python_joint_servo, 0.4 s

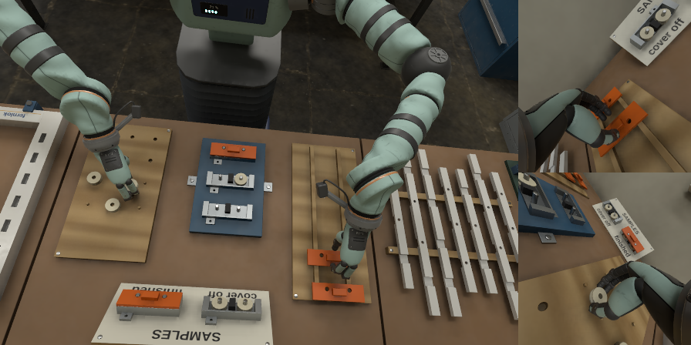R joints 119 67 -122 112 69 -33 75, 557 -180 22, 0 0 -100, 92 39 0, 25, tips 13 19 104, 20 56 105, 5 57 105. L joints 85 62 -70 77 85 -67 60, 690 276 49, 0 0 -100, -100 -1 0, 25, tips 13 -21 104, 20 -58 105, 5 -58 105. Torso joints 177. Camera 816 52 677, -44 8 -90, -5 99 11
right.servo_j([2.074, 1.177, -2.131, 1.946, 1.210, -0.582, 1.316])
right.gripper.move(0.025)
right.move_thumb(0.013, 0.019, 0.104)
right.move_index(0.020, 0.056, 0.105)
right.move_middle(0.005, 0.057, 0.105)
left.servo_j([1.492, 1.076, -1.214, 1.339, 1.490, -1.166, 1.050])
left.gripper.move(0.025)
left.move_thumb(0.013, -0.021, 0.104)
left.move_index(0.020, -0.058, 0.105)
left.move_middle(0.005, -0.058, 0.105)
torso.move(0.177)

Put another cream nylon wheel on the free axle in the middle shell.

right.servo_j([2.134, 1.180, -2.136, 1.962, 1.289, -0.606, 1.287])
right.gripper.move(0.009)
right.move_thumb(0.014, 0.032, 0.102)
right.move_index(0.020, 0.052, 0.105)
right.move_middle(0.006, 0.051, 0.103)
left.servo_j([1.492, 1.078, -1.214, 1.341, 1.489, -1.166, 1.051])
